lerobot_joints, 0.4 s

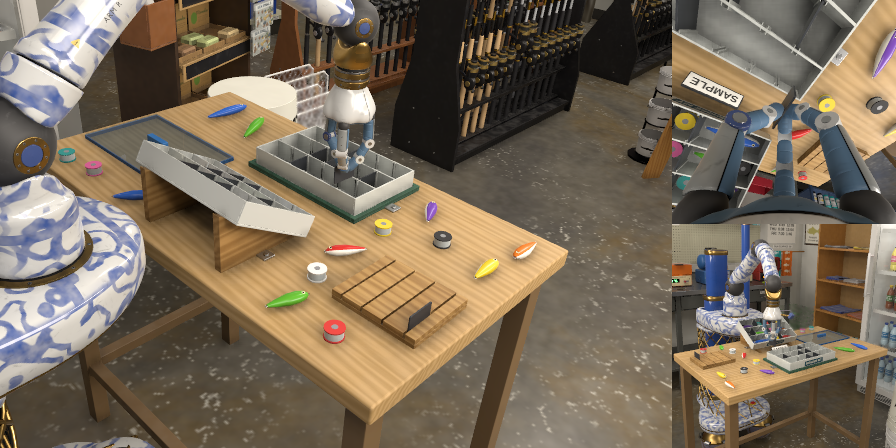R joints -6 42 -27 83 21 59 64, 583 -108 105, 0 0 -100, 0 -100 0, 0, tips 0 -9 147, 6 5 146, -6 5 146. Torso joints 503. Base. Camera -226 -800 647, 64 56 -53, 68 -73 6
{"j1.pos": -5.8, "j2.pos": 42.0, "j3.pos": -26.9, "j4.pos": 83.5, "j5.pos": 20.6, "j6.pos": 59.3, "j7.pos": 64.3, "grip.pos": 0, "thumb_x.pos": 0.0, "thumb_y.pos": -8.6, "thumb_z.pos": 146.9, "index_x.pos": 5.9, "index_y.pos": 4.8, "index_z.pos": 146.2, "middle_x.pos": -6.0, "middle_y.pos": 4.8, "middle_z.pos": 146.2, "t1.pos": 503.0, "forward.pos": 0.0, "left.pos": 0.0, "turn_left.pos": 0.0}

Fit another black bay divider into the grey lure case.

{"j1.pos": -14.6, "j2.pos": 44.9, "j3.pos": -26.5, "j4.pos": 78.5, "j5.pos": 21.6, "j6.pos": 61.1, "j7.pos": 75.0, "grip.pos": 0, "thumb_x.pos": 0.0, "thumb_y.pos": 3.0, "thumb_z.pos": 141.1, "index_x.pos": -6.8, "index_y.pos": -4.0, "index_z.pos": 137.9, "middle_x.pos": 6.6, "middle_y.pos": -4.1, "middle_z.pos": 137.6, "t1.pos": 502.8, "forward.pos": -0.1, "left.pos": 0.0, "turn_left.pos": 0.0}
